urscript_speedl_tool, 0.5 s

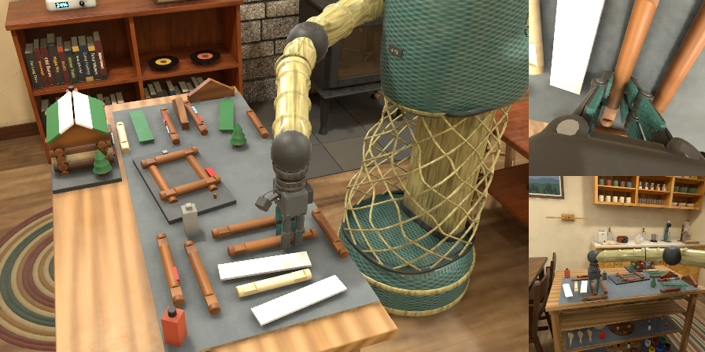R 51 822 934, 0 100 0, -30 0 96, 23. Base. Camera 851, 0 57 82, 100 1 0

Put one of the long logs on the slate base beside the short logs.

speedl(in_tool([0.032, 0.042, -0.100, 0.00, 0.00, -0.20]), a=5)
rq_move(226)
set_base([0.000, 0.000, 0.000])
